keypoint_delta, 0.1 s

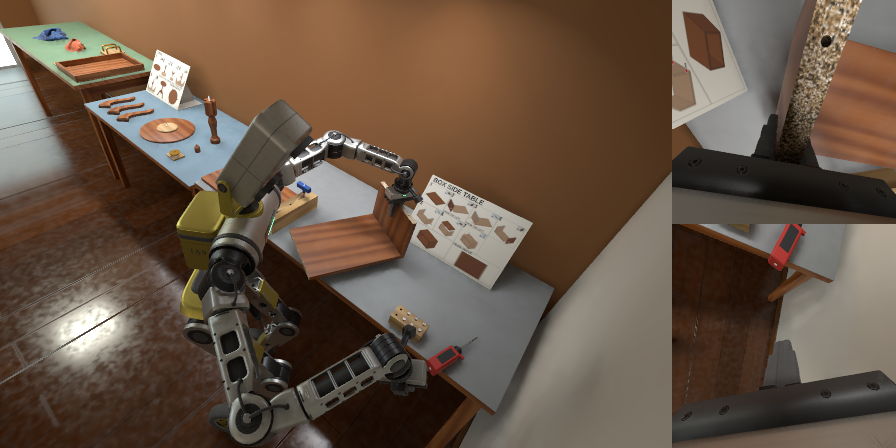R 262 841 370, 44 90 8, 88 -41 -26, 0. L 316 863 1064, -3 100 2, -93 -2 -37, 18. Base. Camera 1780, 6 66 75, 100 -9 0

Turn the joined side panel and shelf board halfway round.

R499501499500500501500500501 L492497532499497497463499490 B500500500
